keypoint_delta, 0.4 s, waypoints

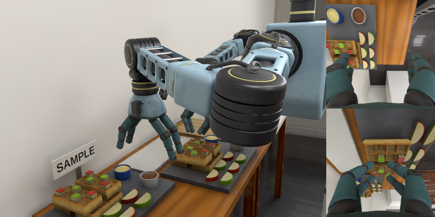R 100 358 967, -19 93 -32, 86 0 -50, 26, tips 19 -21 131, 19 21 131, -19 21 131, -19 -21 131. L -45 282 652, 0 100 0, 87 0 -50, 112, tips 19 73 127, 19 -72 127, -19 -72 127, -19 73 128. Base. Camera 1331, -1 28 96, 100 4 0

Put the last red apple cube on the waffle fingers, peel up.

R554495593488499517487499499t500500500i500501500m500500500r500500500 L501499501499501499499501499t500499501i500501501m500501500r500501499 B500500500
